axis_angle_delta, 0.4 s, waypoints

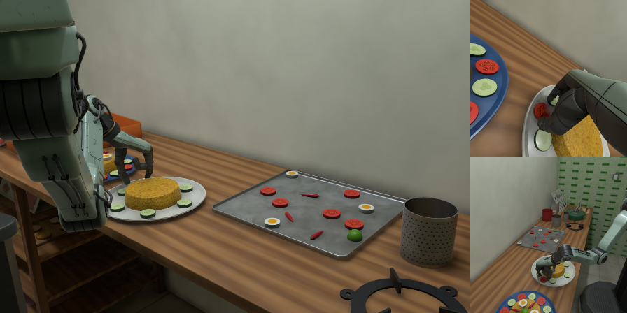R 638 334 39, 0 0 -100, 87 -50 0, 28, tips 20 24 149, 20 89 150, 8 52 86, -13 48 76. Base. Camera -354 -586 547, 82 47 -33, 49 -87 -4

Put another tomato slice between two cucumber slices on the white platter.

position: 0.8 -2.6 3.4; gripper: 3.5; thumb: 0.0 -0.5 0.0; index: 0.0 0.5 0.0; middle: 0.0 0.0 0.3; ring: 0.0 0.0 0.3
base: 0.0 0.0 0.0
